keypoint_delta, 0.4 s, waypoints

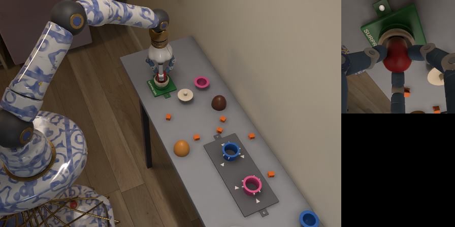R -31 1101 992, 3 100 -3, 87 -4 -48, 29, tips 0 -23 146, 19 11 146, -20 11 146. Base. Camera 1181, 0 81 59, 100 0 0

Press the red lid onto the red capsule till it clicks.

R500510498513500493487500507t500514495i482490490m518490490 B500500500
